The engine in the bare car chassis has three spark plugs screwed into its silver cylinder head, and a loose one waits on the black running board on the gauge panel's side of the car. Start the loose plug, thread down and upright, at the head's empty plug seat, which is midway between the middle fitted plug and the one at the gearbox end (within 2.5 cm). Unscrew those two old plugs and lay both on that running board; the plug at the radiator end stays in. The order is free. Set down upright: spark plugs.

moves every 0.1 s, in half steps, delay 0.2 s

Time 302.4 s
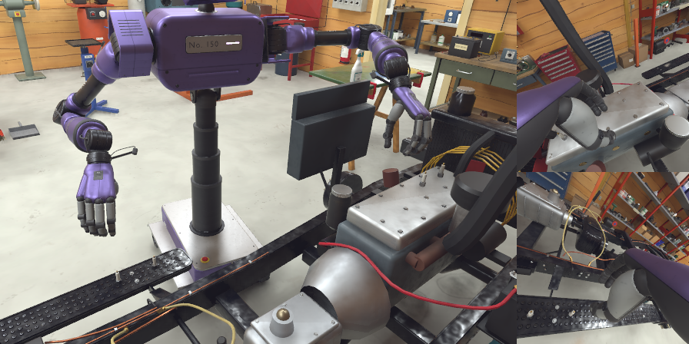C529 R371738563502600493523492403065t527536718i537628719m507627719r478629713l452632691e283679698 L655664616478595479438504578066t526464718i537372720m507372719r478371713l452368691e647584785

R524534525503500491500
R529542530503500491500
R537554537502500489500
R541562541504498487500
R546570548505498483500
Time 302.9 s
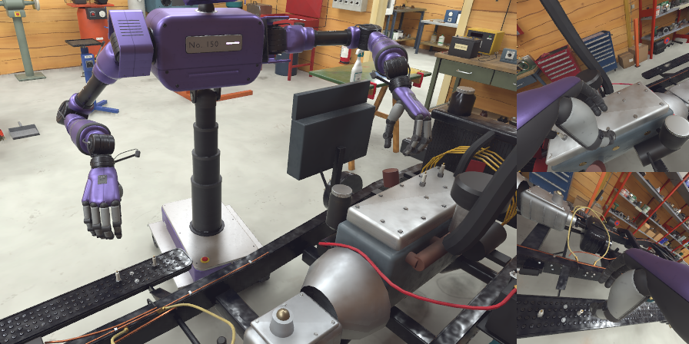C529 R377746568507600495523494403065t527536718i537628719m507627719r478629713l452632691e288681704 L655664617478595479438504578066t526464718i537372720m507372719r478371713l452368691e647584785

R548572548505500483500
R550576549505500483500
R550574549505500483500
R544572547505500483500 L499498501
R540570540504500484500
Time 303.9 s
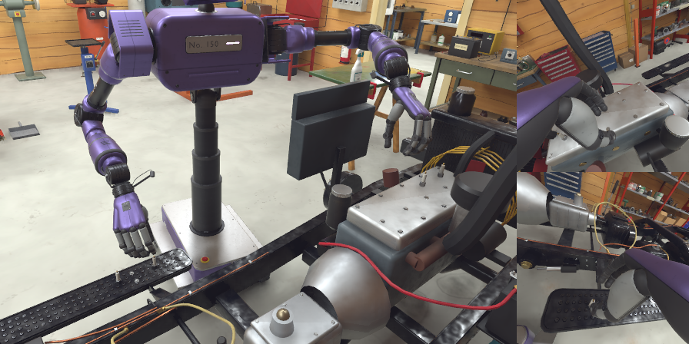C529 R400784588530595504523497403065t527536718i537628719m507627719r478629713l452632691e300686716 L655664616478595478438504578066t526464718i537372720m507372719r478371713l452368691e647584785

R497512503500500500500
hold
R497500500
hold
hold
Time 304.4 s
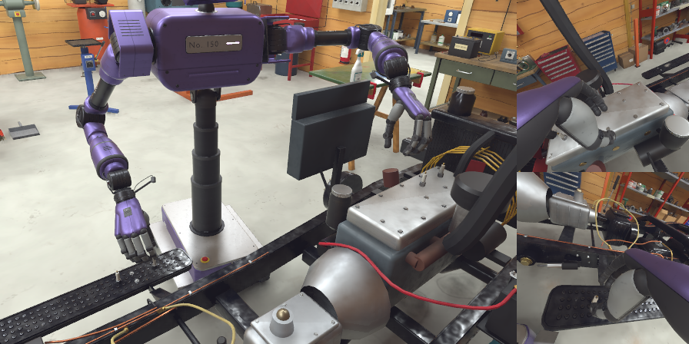C529 R401789589531595504523497403065t527536718i537628719m507627719r478629713l452632691e300687716 L655664616478595478438504578066t526464718i537372720m507372719r478371713l452368691e647584785

R503506503497500509500t500505500i500496500m500496500r500496500l500496500
R510512504493502516500t500506500r500495500
R514520505492502523500i500495500m500496500r500495500l500496500e586544522
R516522507491502527500t500505500i500495500m500496500r500495500l500495500e583540514
R516528507490500529500m500496500r500495500l500495500e575538504
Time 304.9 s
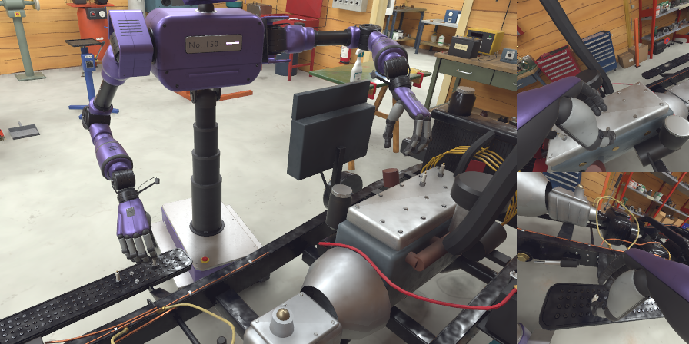C529 R401791589524597501522496403057t527541718i537624719m507624719r478624713l452629691e306689719 L655664616478595479438504578066t526464718i537372720m507372719r478371713l452368691e647584785

R516532507488500527500t500504500i500495500m500496500r500495500l500495500e563534493
R513544504492500520500t499504500i500496500m500496500r500495500l500495500e527526468
R507552501t499505500i500495500m500496500r500495500l500495500e492518444
R499552501t500505500i500495500m500496500r500495500l500495500e474514437
R496542502t500505500i500495500m500496500r500495500l500495500e481512450
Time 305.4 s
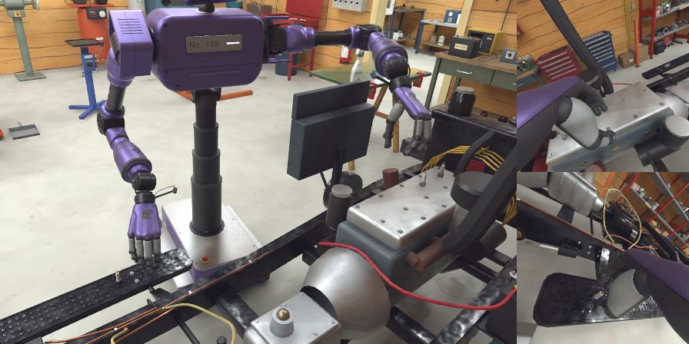C529 R403802589501600493522493403043t526548718i536616719m507617719r478616713l452620691e321696721 L655664616478595478438504578066t526464718i537372720m507372719r478371713l452368691e647584785

R499526501t500505500i500495500m500496500r500495500l500495500e495510468
R500514503500500500500t500505500i500495500m500496500r500495500l500495500e503510476
Rt500505500i500495500m500496500r500495500l500494500e505510480
Rt500505500i500495500m500496500r500495500l500494500
Rt500505500i500495500m500496500r500495500l500494500
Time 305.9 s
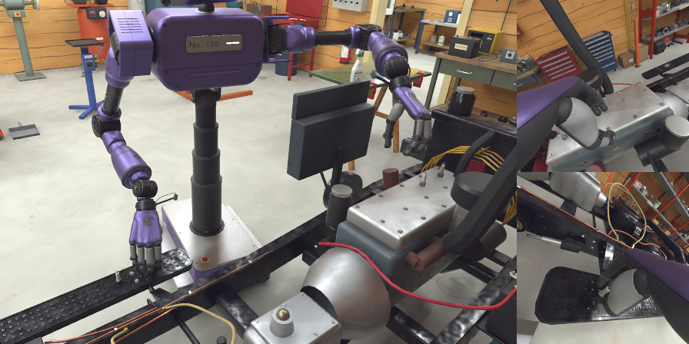C529 R403808590501600494523494403030t526554718i536609719m507611719r478609713l452613691e318697717 L655664617478595478438504578066t526464718i537372720m507372719r478371713l452368691e647584785

Rt500506499i500495500m500496500r500495500l500494500
Rt500507499i500495500m500496500r500495500l500494500
Ri500495500m500496500r500495500l500494500
Rt500505500i500495500m500496500r500495500l500494500
Rt500504500i500494500m500496500r500495500l500494500
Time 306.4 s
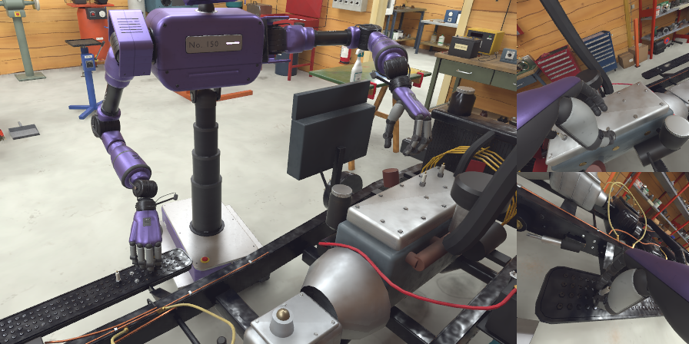C529 R403808590501600495523494403016t526560718i536601720m507604719r478600713l452602691e318697716 L655664616478595478438504578066t526464718i537372720m507372719r478371713l452368691e647584785

Rt500505500i500494500m500496500r500495500l500495500
Rt500502499i500499499m499500500r500498500l500500499
Rt501509497i500497498m500500499
Rt502516495i500494497m500498498l500502500
R497500500t502519494i499491497m501496498
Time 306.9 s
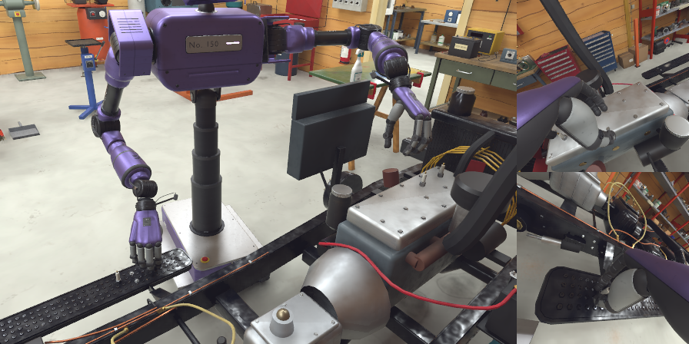C529 R403808590501600494523494403012t526562718i537597719m507602719r478595713l452598690e318697716 L655664616478595478438504578066t526464718i537372720m507372719r478371713l452368691e647584785

R499492499t502517495i499490497m500495498
R500480500t501513496i499491497
R501466501t501510498i500493498m500496499
R500458503t501510497
R499454501t502512496i499492497
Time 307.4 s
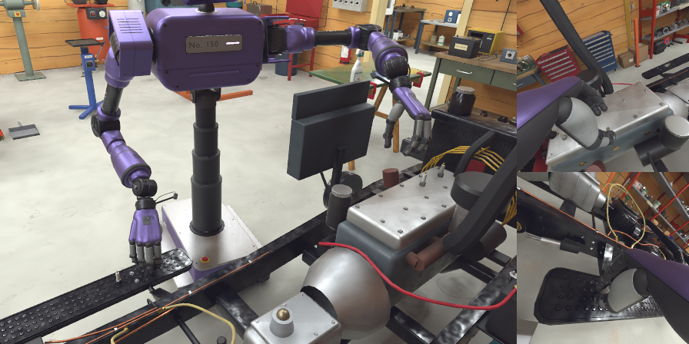C529 R403805589501600494523493403009t526564717i537597720m507602719r478595713l452598691e317696717 L655664616478595479438504578066t526464718i537372720m507372719r478371713l452368691e647584785

R499462501t502514496i499491497m500495498
R499476501t502516495i499490496m500494497
R500490500
Rr500499500l500499500
Rm501494498
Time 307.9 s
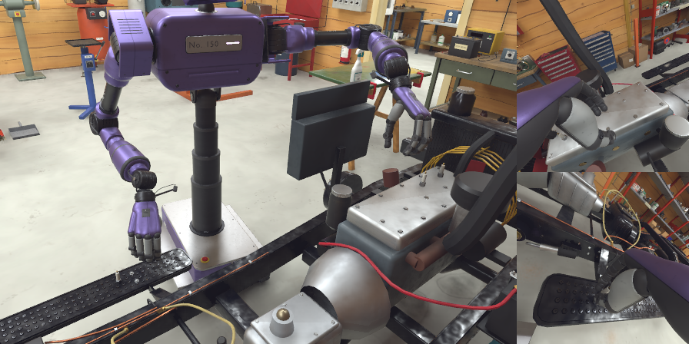C529 R403796589501600494522493403009t526564717i537596719m507602719r478595713l452598691e315695718 L655664616478595479438504578066t526464718i537372720m507372719r478371713l452368691e647584785

R499498501
R500496500499500499500
R504486498496500499500
R510472495494498497500
R517458491493498499500
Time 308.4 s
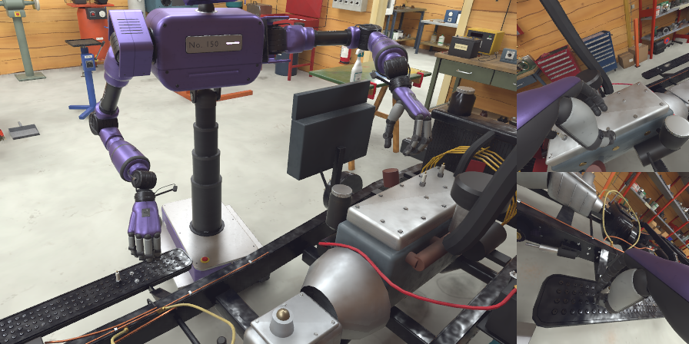C529 R404795589502600493523492403009t526564717i537596719m507602719r478594713l452597691e315695719 L655664616478595479438504578066t526464718i537372720m507372719r478371713l452368691e647584785

R524448486490498499500
R533438485489498498500e518516487
R542430484489498498500e519516482
R549424485489496498500e512518467
R555422485488494495500e497518448
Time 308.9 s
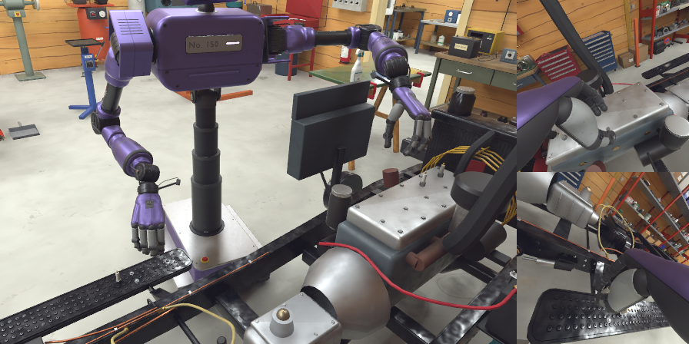C529 R410783585504599484524484404009t526564717i537596719m507602719r478594713l452597691e316695721 L655664616478595479438503578066t526464718i537372720m507372719r478371713l452368691e647584785

R560422485490494496500e502524442
R566424488493492496500
R570428492493492496500
R573430492493492496500
R576432494494490497500e542538438
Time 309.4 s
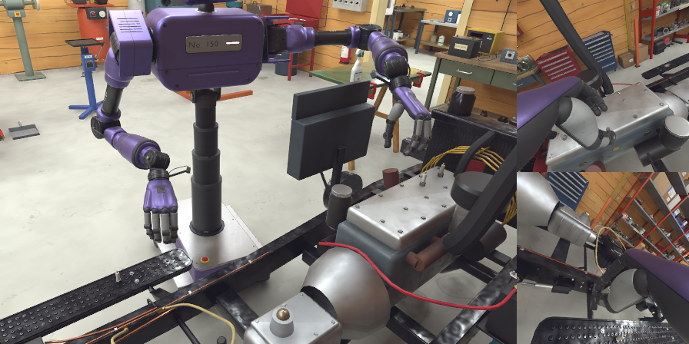C529 R428760580507596475528474408009t526564717i537596719m507602719r478594713l452597691e320699714 L655664616478595479438504578066t526464718i537372720m507372719r478371713l452368691e647584785

R579434497497490497500e526536410
R581440498498490496500e526536399
R582442500500490497500e545534411
R584444501500488497500e547534399
R586442501500488497500e545530387
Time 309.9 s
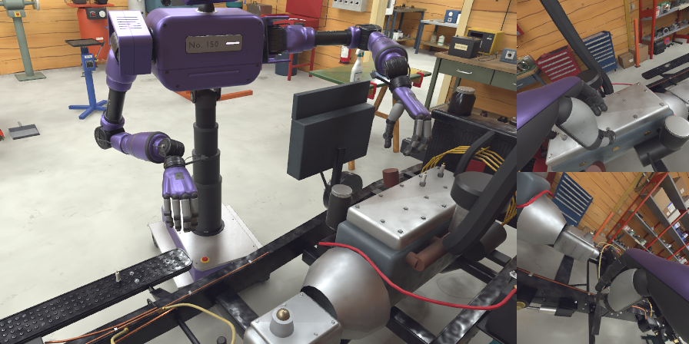C529 R450743579510595472535470411009t526564717i537596719m507602719r478594713l452597691e330707700 L655664616478595479438504578066t526464718i537372720m507372719r478371713l452368691e647584785

R584444501503488497500e559528399
R584442501503488497500e563522394
R584444504501488496500e560516386
R581446501500490497500e570514404
R582446500500490497500e585512426
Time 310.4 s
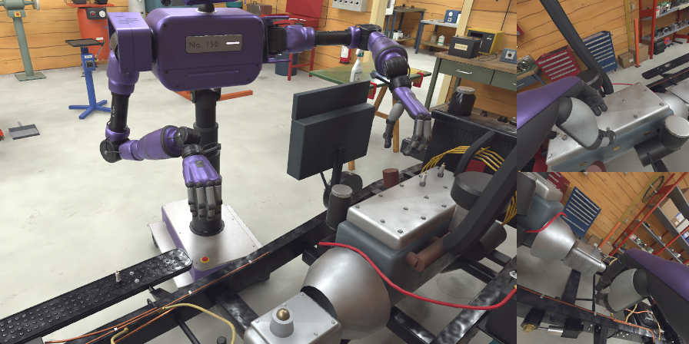C529 R471729579512595472542470414009t526564717i537596719m507602719r478594713l452597691e341712682 L655664616479595478438504578066t526464718i537372720m507372719r478371713l452368691e647584785

R584442501501488496500
R585440503501488496500
R585440503500490497500
R585442503500490497500
R585442503500490497500
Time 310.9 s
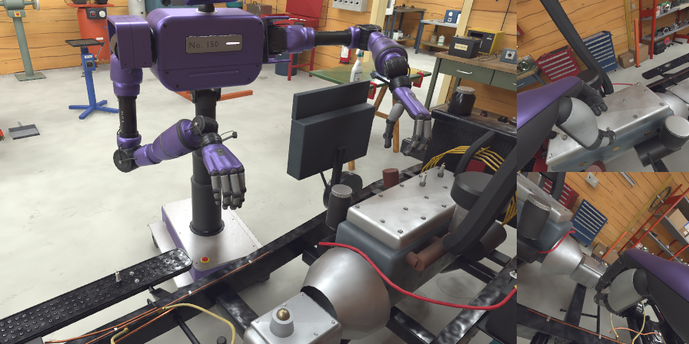C529 R496713579515595474549469419009t526564717i537596719m507602719r478594713l452597691e367715663 L655664616478595478438504578066t526464718i537372720m507372719r478371713l452368691e647584785

R584442501500490497500t503516495m500493497e590484444
R582440503498490496500
R582444503498490496500e575476434
R579448503500490497500e563468411
R577450503500490497500e559464410
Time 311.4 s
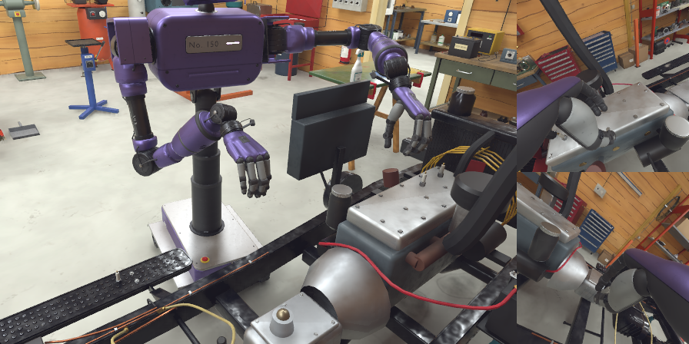C529 R519698580518595475556469423009t526564717i537596719m507602719r478594713l452597691e391710651 L655664616478595478438504578066t526464718i537372720m507372719r478371713l452368691e647584785

R578452504500490497500e555456406
R581454507501490499500e554448400
R584456504501490499500e550436388
R585462505504488498500e550432393
R584466507506488500500e549428403
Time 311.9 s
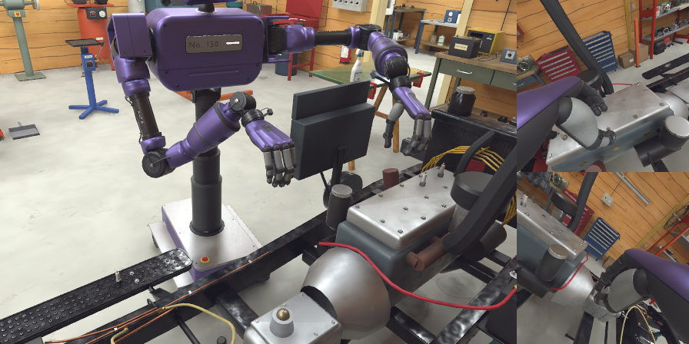C529 R541686581518596476562471428009t526564717i537596719m507602719r478594713l452597691e408698626 L655664616479595478438504578066t526464718i537372720m507372719r478371713l452368691e647584785

R585466511506488500500e549418403
R588470511506488500500e546406404
R590476512507488501500e548400411
R591482514510488501500e549394420
R593486515510488501500e550390432
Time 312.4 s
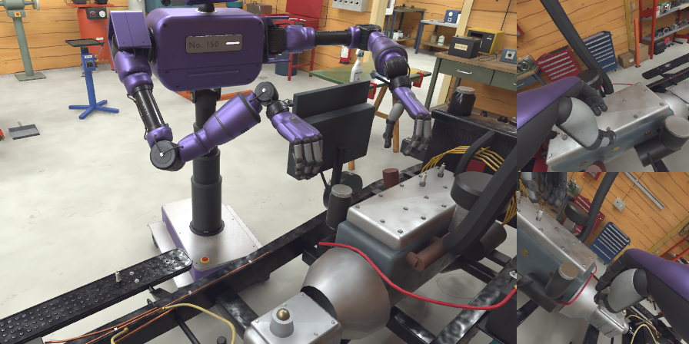C529 R562679583515597481570476432009t526564717i537596719m507602719r478594713l452597691e421679606 L655664616479595478438504578066t526464718i537372720m507372719r478371713l452368691e647584785

R591492517510488501500e550388443
R587496518510488501500e551388454
R577502517510490501500e544400467
R566502515508490500500e537416480
R550504511507492498500e528436488
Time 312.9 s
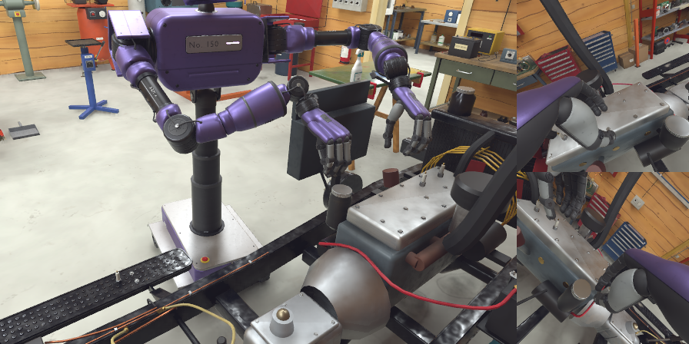C529 R589679588506599491578490439009t526564717i537596719m507602719r478594713l452597691e442641588 L655664616479595478438504578066t526464718i537372720m507372719r478371713l452368691e647584785

R537502510507496496500e518452492
R523502508e507470493
R514500505501498493500e501482493
Re497496494
R499498501501500496500
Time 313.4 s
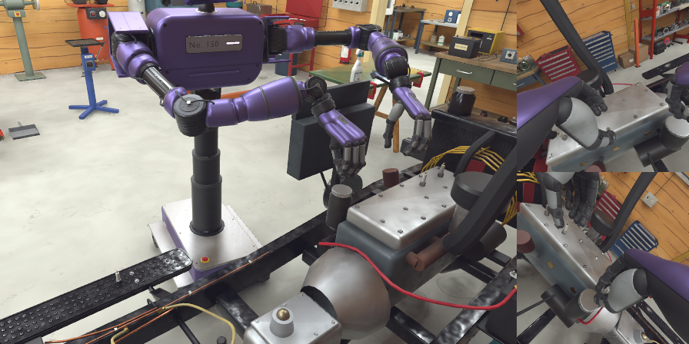C529 R598680591503600495581495441009t526564717i537596719m507602719r478594713l452597691e448627587 L655664616478595478438504578066t526464718i537372720m507372719r478371713l452368691e647584785

Rt501514496i499491497m501493497
Rt501510497i499493498m501494497
hold
hold
R499512501e503492500
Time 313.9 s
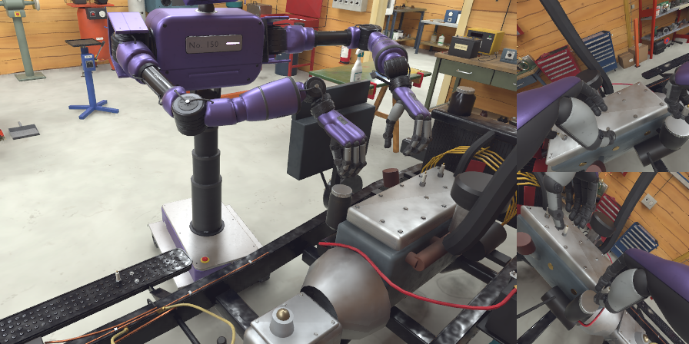C529 R598680591505600496581493442009t526564717i537596719m507602719r478594713l452597691e448626586 L655664616478595478438504578066t526464718i537372720m507372719r478371713l452368691e647584785

R499526501e500482494
R499540501t501512497e500482494
R499546501t501514496i499492497e500486494
R499542501t502516496i499491497m500493498e501484496
R497534503t502517495m500493497e503484497
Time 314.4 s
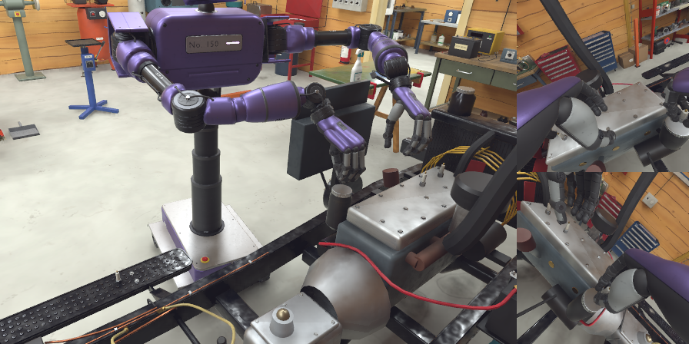C529 R599688591505600496581493442009t526563717i537596719m507601718r478594713l452597691e447622584 L655664616478595478438504578066t526464718i537372720m507372719r478371713l452368691e647584785

R499520501i499490497e504492501
R497514503t502516495
R497508503
R497506503t502513496i500491497m501494497
Rt502515495i500490496m501493497
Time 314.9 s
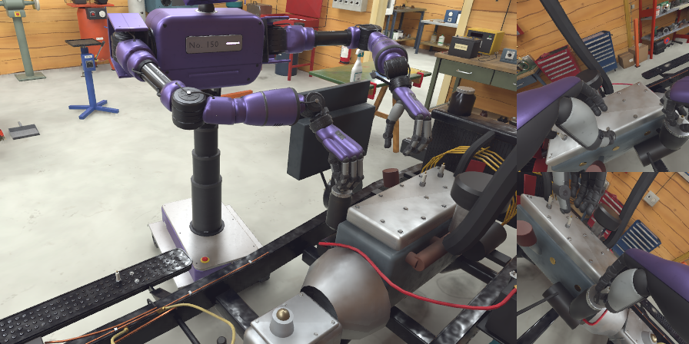C529 R598695591505600496581493442009t526564717i536596720m507601719r478594713l452597691e447619583 L655664616478595478438504578066t526464718i537372720m507372719r478371713l452368691e647584785

Rt502516495
Ri499490496
hold
Rt499494499i499504500m500504499r501504500l500504500
Rt501496499m501504500
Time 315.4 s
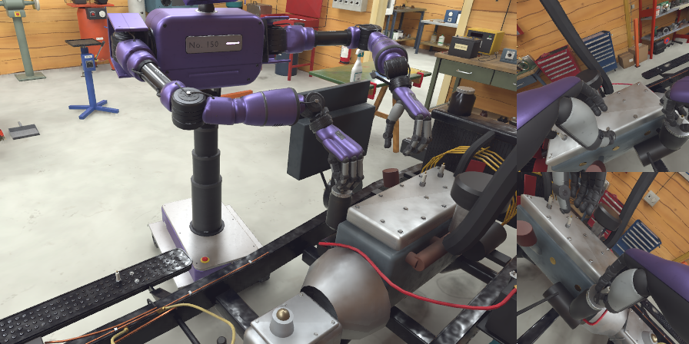C529 R598695591505600496581493442008t526564717i537596719m507602719r478594713l452597691e447619583 L655664616478595479438504578066t526464718i537372720m507372719r478371713l452368691e647584785

Rt502497498i499504500m502504499r501504500
Rt502492500i499504500m502504499r500504500l500504500
Rt501488501i500504500m500504499r500504500
Rt501484502i501504500m499504499r500504500l501504500
Rt500484502i501504500m499504500r500504500l500504500
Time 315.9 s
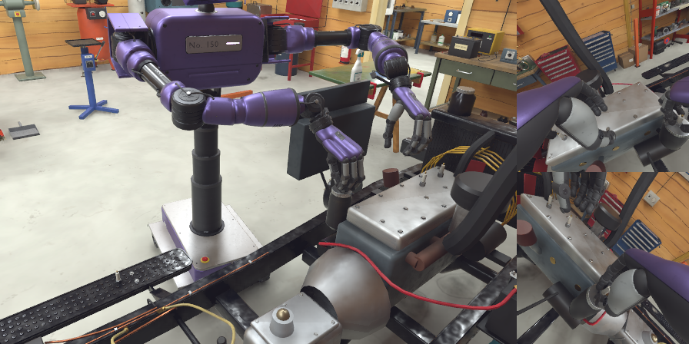C529 R598695591505600496581493442018t527561715i536601719m509607717r479599713l452603691e447620583 L655664616478595479438504578066t526464718i537372720m507372719r478371713l452368691e647584785

Rt499485502i501504500m499505500r500504500l500504500
Rt499489502i501504500m499506501r500504499l500504500
Rt499496501i501505500m500506501r500504499l500505500
Rt499504501i500504500m500506501r499504499l500505500
Rt498506501i500506501m500506501r499505500l501505500
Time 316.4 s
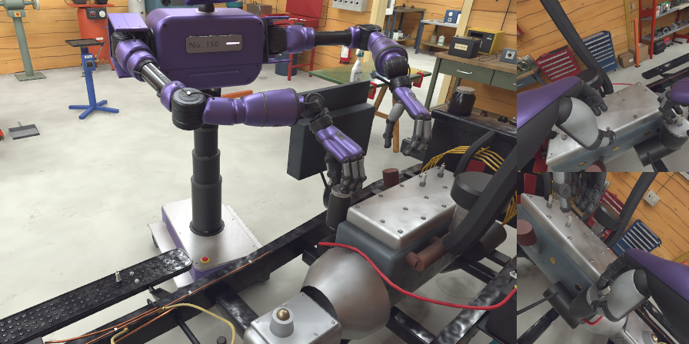C529 R598695591505600496581493442044t527542717i537608719m507616718r479606712l452610691e447620583 L655664616478595479438504578066t526464718i537372720m507372719r478371713l452368691e647584785

Rt498506501i500502501m500506501r499506501l500505500
Rt500499500i499509500m499501501r500513501l499512500
R500494500t501491499i499514500m499506501r500516501l499516500
R500486500t501489498r500514500l500514500
R499474501i500508500m500505500
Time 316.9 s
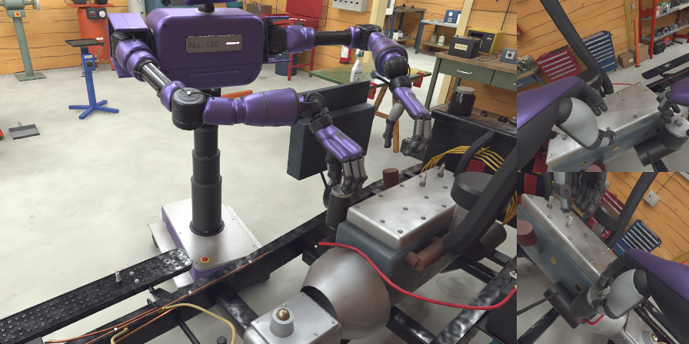C529 R598695591505600496581493442053t526542718i537620720m507623719r478621713l452625691e447620583 L655664616478595478438504578066t526464718i537372720m507372719r478371713l452368691e647584785

R497464503t500498500
R497454503t500501501
R499444501t500502501e510474501
R497430500e507454496
R487422499503500500500e497432483 L496498502
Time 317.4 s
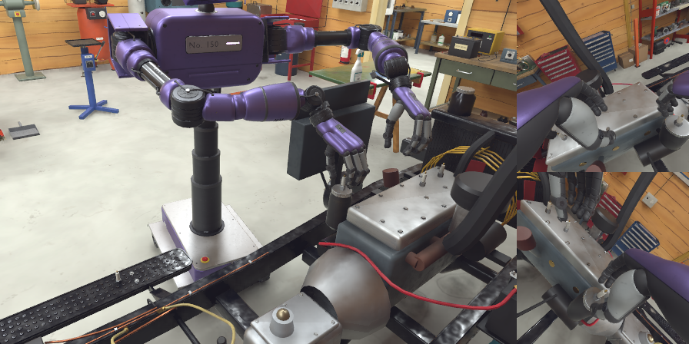C529 R598685591506600496581493442066t526535718i537628720m507628719r478629712l452632691e447615581 L655664616478595479438504578066t526464718i537372720m507372719r478371713l452368691e647584785

R459436489506502497500e468450464 L484498496
R428458477508506497500e436488451 L468500490
R408480469513506495500e415516445 L453502480
R404490468514506497500e405526447 L442502474
R404496471514506497500e405524453 L431504471
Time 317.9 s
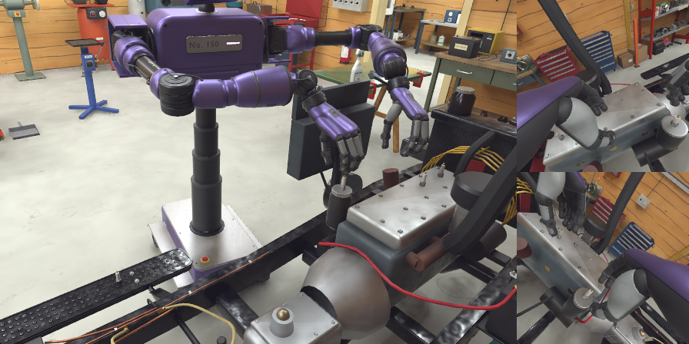C529 R588671588510599498579491439066t526536718i537628720m507628719r478629712l452632691e439604573 L651665615478595478438504578066t526464718i537372720m507372719r478371713l452368691e647584784

R406498472514506499500 L421506467
R405496469514504499500e408540469 L411506461
R404496468514504499500e409544475 L405506458
R404498468514506499500e406534478 L404508457e505490401
R407496471514506499500e406522481 L404508460e502490398
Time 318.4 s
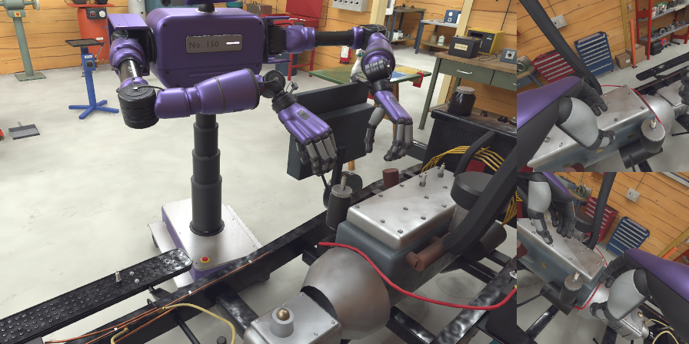C529 R561669579519598509574491433066t526536718i537628720m507628719r478629712l452632691e405613558 L628667604479595478438504578066t526464718i537372720m507372719r478371713l452368691e649582769

R414494475511504500500e415514486 L408506461e495494400
R424498479510504501500e427512490 L415508465e497500404
R440498482510504501500e443510494 L428512469e495504414
R453500486509502503500e455506496 L443518477
R466500490506500503500 L463526487
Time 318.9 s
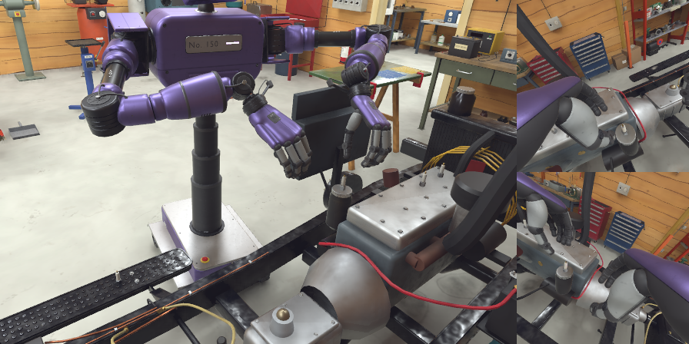C529 R542667573525596516570494429066t526536718i537628720m507628719r478629712l452632691e383617555 L607669594479595479438504578066t526464718i537372720m507372719r478371713l452368691e649580753

R476498494503500503500 L481526494
R486500498 L494522500
L500512503
hold
hold
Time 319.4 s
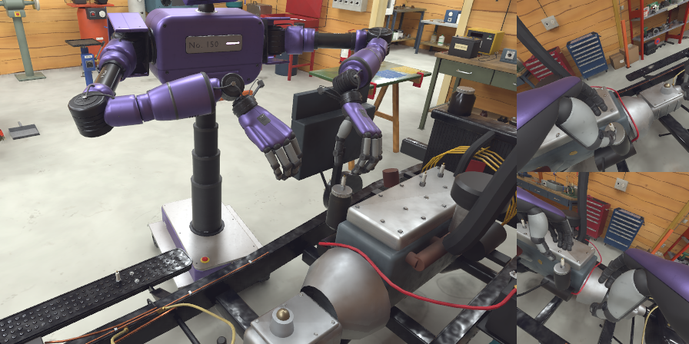C529 R535668571525595519570496429066t526536718i537628720m507628719r478629712l452632691e374618554 L600676590479595479438504578066t526464718i537372720m507372719r478371713l452368691e648583744

hold
hold
L496506499504500493500t500495500i500505500m500505500r500504500l500504500
L488514495511500485500i500506500r500505500l500505500
L483520489513498480500t500495500i500506500m500505500r500505500l500505500
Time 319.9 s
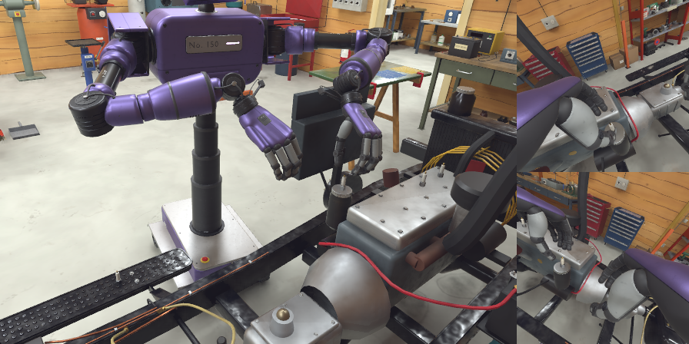C529 R535668571524595519570497429066t526536718i537628720m507628719r478629712l452632691e374617554 L600676591479595479438504578065t526464718i537372720m507373719r478371713l452368691e648583744

L481522488515498475500t500495500i500506500m500505500r500505500l500505500
L480528489516500474500i500506500m500505500r500505500l500505500e469486386
L483532489516500474500t500496500i500506500m500505500r500505500l500505500
L488542492512500481500t500495500i500506500m500505500r500505500l500505500
L491554497505500491500t500495500i500506500m500505500r500505500l500505500
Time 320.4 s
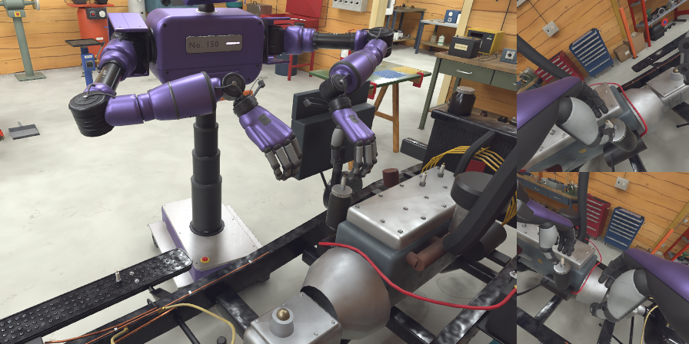C529 R535668571524595519570497429066t526536718i537628720m507628719r478629712l452632691e374617554 L597683588500600492438506578047t526456718i537384720m507382719r478381713l452377691e643579721

L497552503t500495500i500506500m500505500r500505500l500505500
L500540503t500495500i500506500m500505500r500505500l500505500e492524476
R497496503 L499524504t500495500i500506500m500505500r500505500l500505500e494516483
L497512503t500495500i500506500m500505500r500505500l500505500
L500510503t500495500i500506500m500505500r500505500l500505500
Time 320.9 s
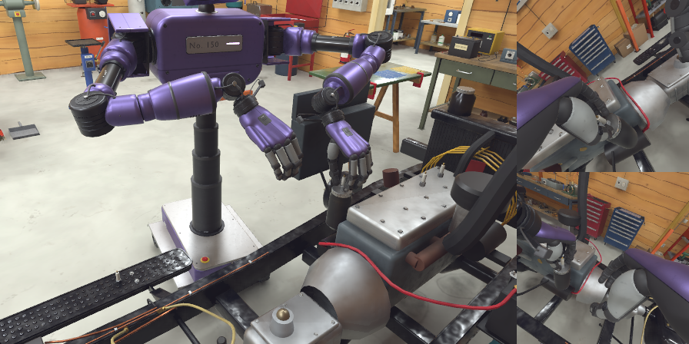C529 R535668571524595519570497429066t526536718i537628720m507628719r478629712l452632691e374618554 L597694588504600495438506578032t526449718i537392720m507389719r478388713l452384691e641583715

Lt500494500i500506500m500505500r500505500l500505500
Lt500494500i500506500m500506500r500505500l500505500
Lt500493500i500507500m500506500r500505500l500505500
Lt500492499i500507499m500506499r500505500l500505500
Lt500490499i500507500m500506500r500505500l500505500
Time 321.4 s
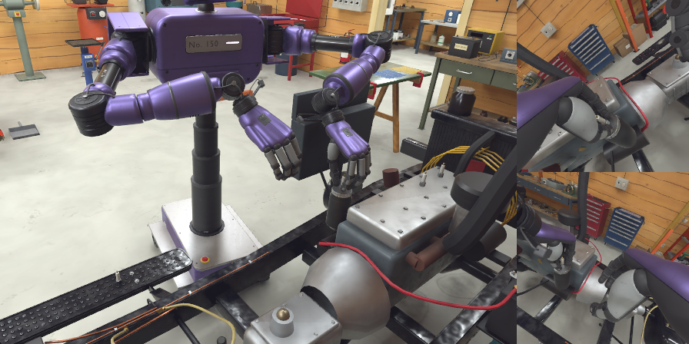C529 R535667571524595519570497429066t526536718i537628720m507628719r478629712l452632691e374617554 L596694588503600495438505578018t526445719i537402720m507399720r478397713l452393691e641583715

Lt500494499i500502500m500501500r500507500l500507500
Lt501488497i500503498m500501499r500509500l500508500
Lt501481494i499506496m500503497
Lt502478493i499509496m500505497
Lt501481494m501506497
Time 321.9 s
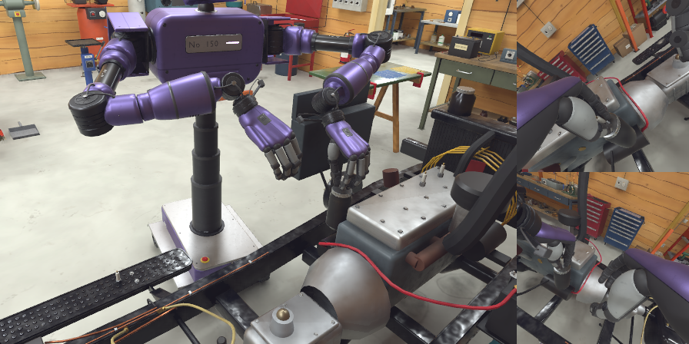C529 R535667571524595519570497429066t526536718i537628720m507628719r478629712l452632691e374617554 L596695588503600495438506578010t527440718i537407719m507400719r478408713l452404691e641583715

Lm501507498l500501500
L500504503i499510497
L500496503
L500484503
L499470501
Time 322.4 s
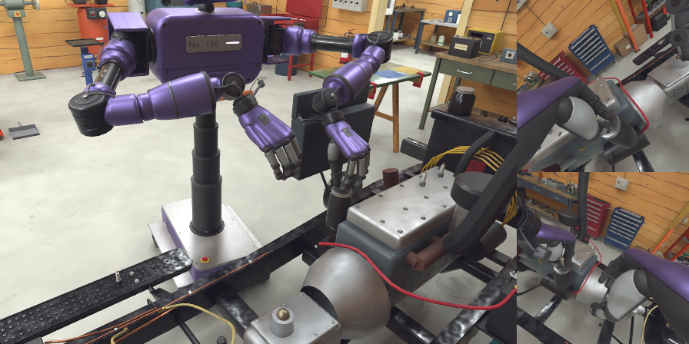C529 R535667571524595519570497429066t526536718i537628720m507628719r478629712l452632691e374617554 L597695588504600495438506578009t527438718i537407720m507400720r478409713l452405691e641583715

L497454503
Re507506501 L497450503e492478488
L499460501
L499476501
L499488501t499483495m501508496
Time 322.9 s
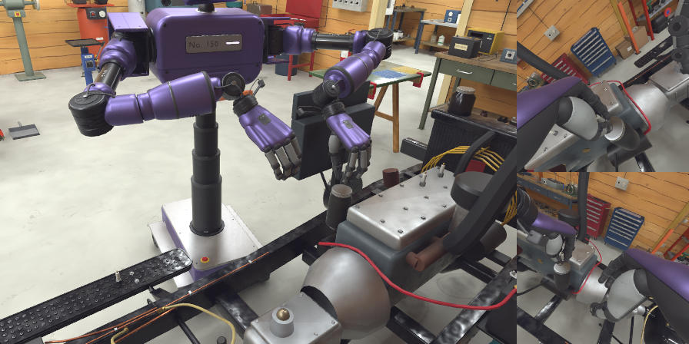C529 R535667571524595519570497429066t526536718i537628720m507628719r478629712l452632691e374617554 L597686588504600494438507578009t527438718i537407720m507400720r478409713l452405691e642580717

hold
hold
hold
L510498501501496499500
L523498502501490499500
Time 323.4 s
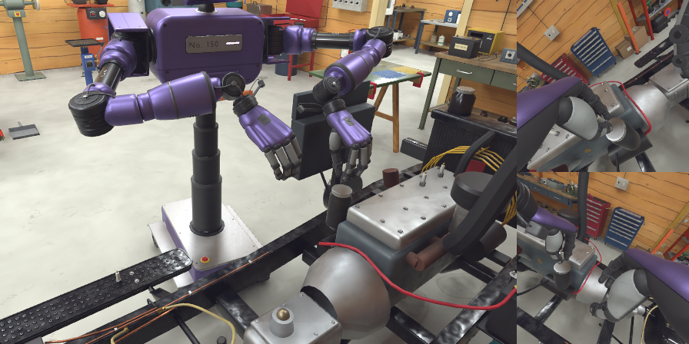C529 R535667571524595519570497429066t526536718i537628720m507628719r478629712l452632691e374617554 L597684588504600494438507578009t527439718i537407719m507400720r478409713l452405691e642578717

L534498502500484500500
L545498501500480500500
L557496501500476500500e492504479
L564496499500470500500
L569496499499468499500
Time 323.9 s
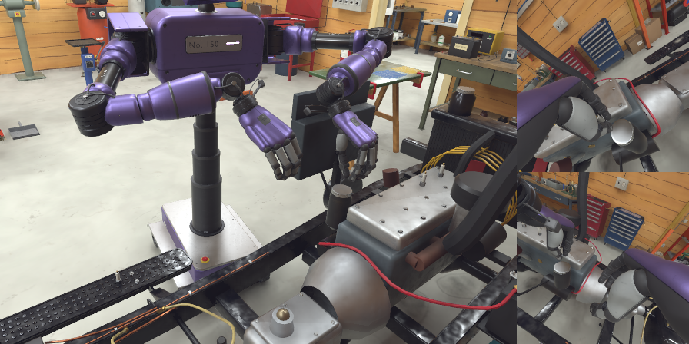C529 R535667571524595519570497429066t526536718i537628720m507628719r478629712l452632691e374617554 L607684588505600496426506567009t527439718i537407719m507400719r478409713l452405691e641578717

R500498503 L574496500500466497500
L578498501500466497500e486510462
L576498500500466497500e483506457
L576496500500466497500e483508457
L576496500501466496500
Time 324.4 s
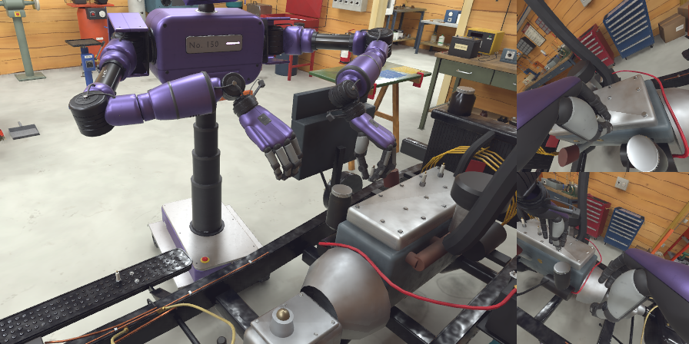C529 R535667571524595519570497429066t526536718i537628720m507628719r478629712l452632691e374617554 L626683587505600497410506544009t527439718i537407719m507400719r478409713l452405691e641579715

L578496499501466496500
L576496500500466497500
L572496502500466497500e478516450
L568500500500470494500e477512448
L555512499500476494500t498483495
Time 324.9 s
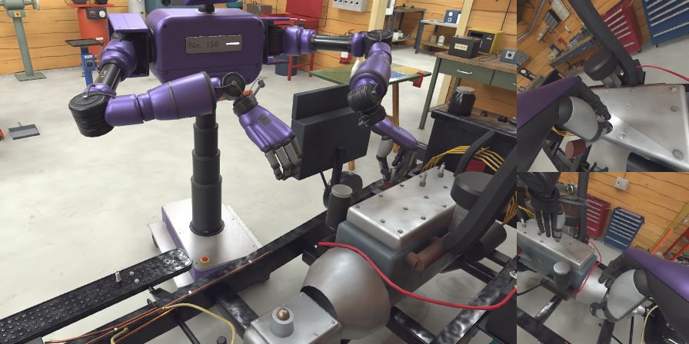C529 R535667571524595519570497428066t526536718i537628720m507628719r478629712l452632691e374617554 L647683587505600500401505513009t527439718i537407719m507400719r478409713l452405691e639580710

L541526500500482494500
L524534501498490496500
L509532503498496496500
L499522504
L496510502
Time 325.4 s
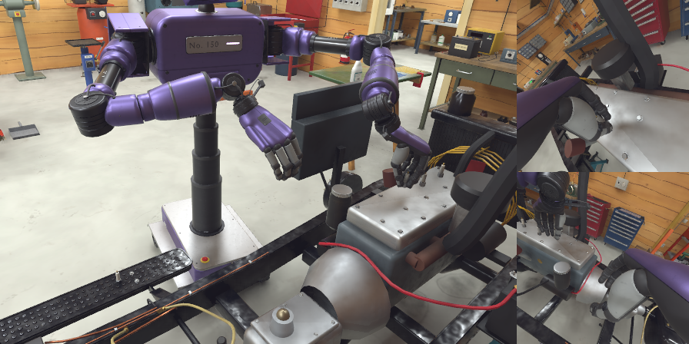C529 R535668571524595519570497429066t526536718i537628720m507628719r478629712l452632691e374617554 L659690587505600502400505494009t526439718i537407719m507400720r478409713l452405691e636585703

hold
hold
hold
L499500501500488500500
L501504501500474500500
